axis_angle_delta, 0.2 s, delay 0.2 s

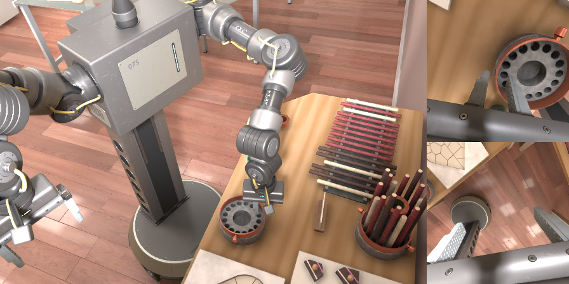R 420 -480 1248, 0 0 -100, 0 -100 0, 110. L 536 -5 886, 0 0 -100, -82 -58 0, 28. Base. Camera 901 -459 1813, -53 44 -73, 71 70 -10

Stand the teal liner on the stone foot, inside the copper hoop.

right position: 0.0 0.0 0.0
left position: -5.5 4.4 5.4; rotation: -0.50 0.87 0.01 0.4; gripper: 7.7
base: 0.0 0.0 0.0
